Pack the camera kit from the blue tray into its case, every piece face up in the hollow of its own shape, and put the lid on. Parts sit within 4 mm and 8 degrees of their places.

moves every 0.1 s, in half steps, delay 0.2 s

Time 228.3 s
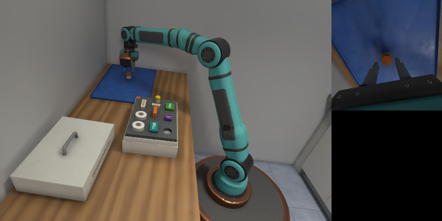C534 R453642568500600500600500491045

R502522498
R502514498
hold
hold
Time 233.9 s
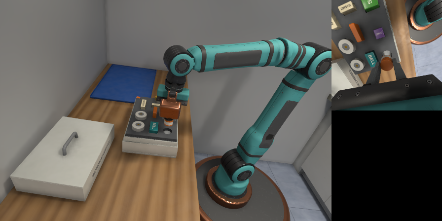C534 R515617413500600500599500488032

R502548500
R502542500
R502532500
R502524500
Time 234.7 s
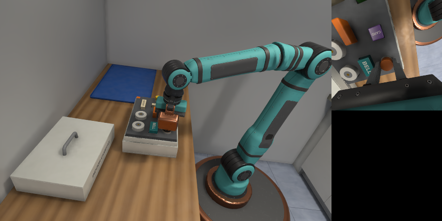C534 R515629413500600500599500488032

R502500500500500500510
R502500500500500500506
hold
hold
R502490500
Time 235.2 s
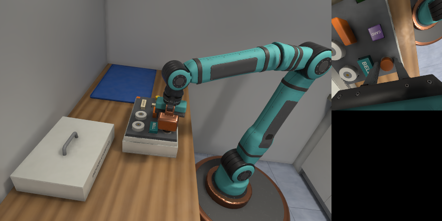C534 R515629413500600500599500488038

R502478500
R498458500
R490436497
R467426490
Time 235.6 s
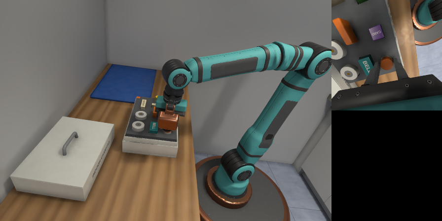C534 R515625413500600500599500488038

R433428478
R401442468500498500497
R381460462
R372476459
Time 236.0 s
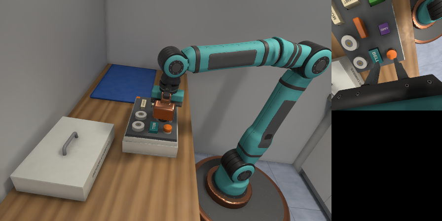C534 R506615410500600500599500488035

R368486459
R368494457
R368496457
R368498459500498502500
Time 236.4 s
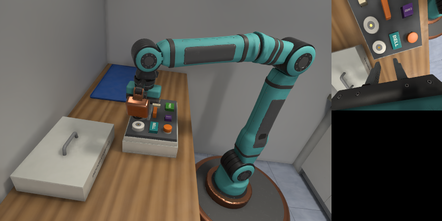C534 R484612403501600500599500489035

R367498459
R367500459
R367500460500498500500
R369504459
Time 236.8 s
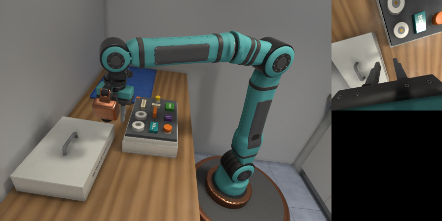C534 R462612396500600500599500490035

R369506459
R378514462498498502500
R392524468
R421530477
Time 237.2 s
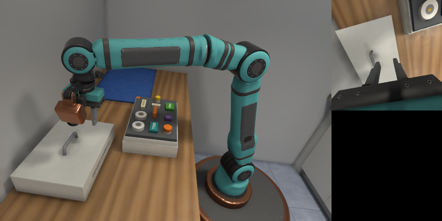C534 R437614388501600500600499491035

R455532488
R481524494
R496514498
hold
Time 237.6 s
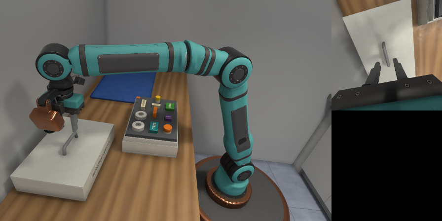C534 R429619386500600500600500491035

hold
hold
hold
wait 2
R504496504
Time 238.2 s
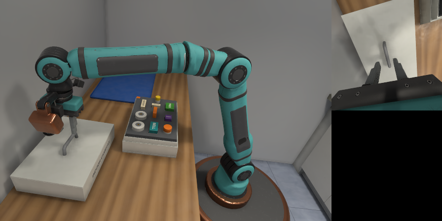C534 R429620386500600500600500491035

hold
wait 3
R502510504
R502524504
R502538504
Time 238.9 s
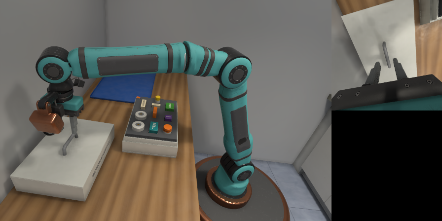C534 R429620386500600500600500491035

R502542502
R504540502
R502534502
R502528502
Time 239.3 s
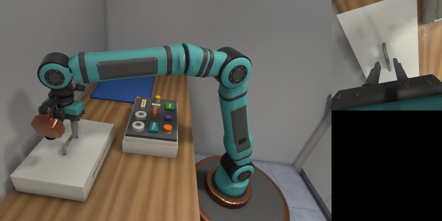C534 R429626386500600500600500491035

R502524502
R502516502
hold
hold
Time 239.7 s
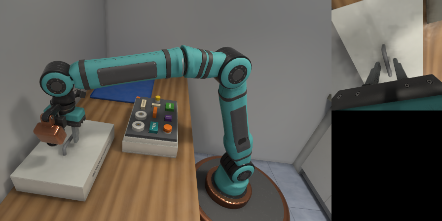C534 R429631386500600500600500491035

hold
R502496502500500500464
hold
hold
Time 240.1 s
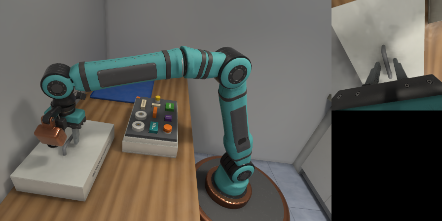C534 R429632387500600500600500491027

hold
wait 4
R502484500
R502468500
R504438502
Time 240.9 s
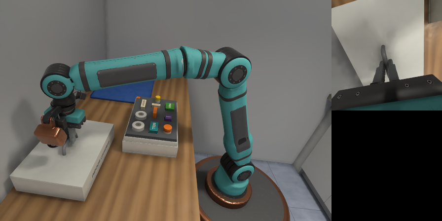C534 R429632387500600500600500491011

R509412505
R515388511
R524378516500498500500
R534378525
